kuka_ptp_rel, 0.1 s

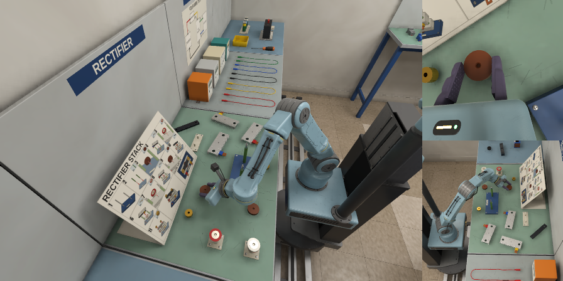R joints -19 33 38 101 -108 82 -84, 553 304 922, 76 -29 -59, -35 -94 0, 44. Torso joints 357. Base. Camera 416 747 1684, 18 -66 -73, -97 -24 -3

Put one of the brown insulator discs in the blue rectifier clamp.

PTP_REL {A1 1.69, A2 -2.14, A3 1.95, A4 -0.13, A5 1.36, A6 0.84, A7 -2.68}
GRIP(35.2)
SET_torso({t1 1.0})
